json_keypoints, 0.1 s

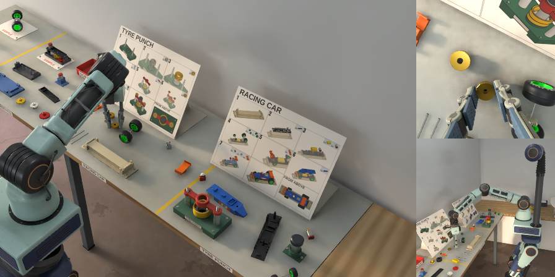R 581 258 26, 0 0 -100, 61 -79 0, 31. Base. Camera -517 -988 1414, 60 44 -67, 60 -80 2
{"arm": {"points": [580.7, 257.1, 146.4, 565.2, 277.7, 26.5, 596.3, 237.4, 26.3]}, "base": [0.0, 0.0, 0.000]}

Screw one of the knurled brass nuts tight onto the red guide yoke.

{"arm": {"points": [580.9, 257.1, 150.6, 568.7, 273.4, 30.6, 593.3, 241.6, 30.5]}, "base": [0.1, -0.1, 0.000]}
